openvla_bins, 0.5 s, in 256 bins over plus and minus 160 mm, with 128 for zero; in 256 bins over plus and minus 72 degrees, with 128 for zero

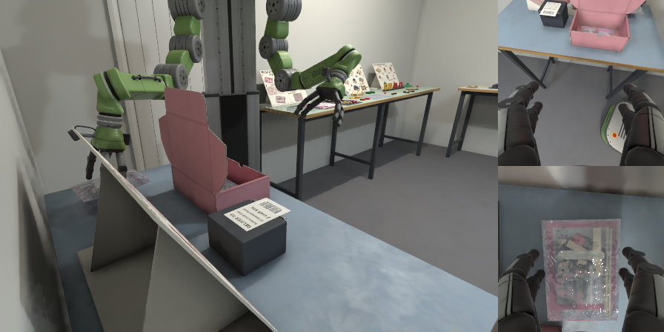R -387 43 758, -16 97 17, -70 -24 67, 126, tips 18 -71 147, 18 71 147, -18 70 146, -18 -68 147. L 228 -164 944, -47 85 -21, -72 -24 65, 126, tips 18 71 147, 18 -71 146, -18 -71 147, -18 71 147. Base. Camera 1169, -2 -93 -36

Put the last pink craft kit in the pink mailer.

132 57 165 127 78 109 255 128 128 128 128 128 128 128 128 128 128 128 128 128 128 128 128 128 128 254 128 128 128 128 128 128 128 128 128 128 128 128 128 128 128
